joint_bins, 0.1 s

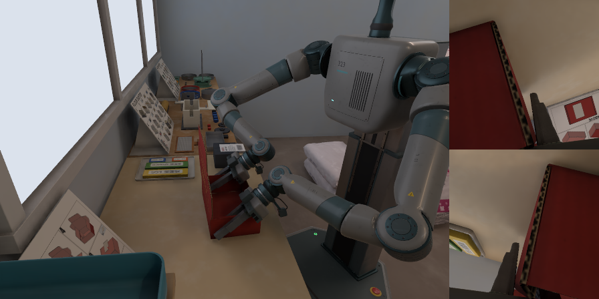R joints 61 30 -107 118 4 -102 108, 588 -169 32, 76 -27 -60, 24 96 -13, 18. L joints 46 28 -83 110 -4 -76 66, 649 67 26, 80 -9 -60, 26 95 20, 22. Torso joints 725. Base. Camera 915 667 644, -38 -81 -45, -91 42 1

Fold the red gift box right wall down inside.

127 126 125 125 124 125 127 31 128 128 128 128 128 128 128 40 128 128 128 128
